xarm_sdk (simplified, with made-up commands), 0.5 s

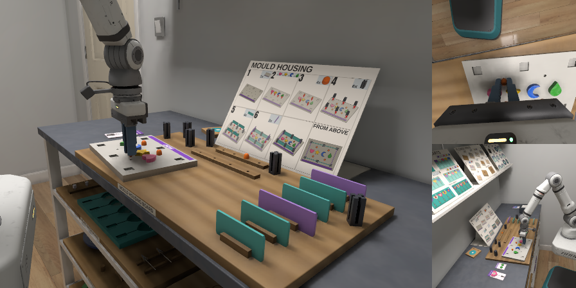R 378 276 61, 0 0 -100, -16 99 0, 12. Camera 241 -497 305, 41 86 -29, 90 -43 2
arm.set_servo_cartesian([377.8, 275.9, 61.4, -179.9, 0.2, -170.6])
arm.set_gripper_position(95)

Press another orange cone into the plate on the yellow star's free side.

arm.set_servo_cartesian([378.2, 275.5, 55.6, -180.0, 0.2, -170.6])
arm.set_gripper_position(3)
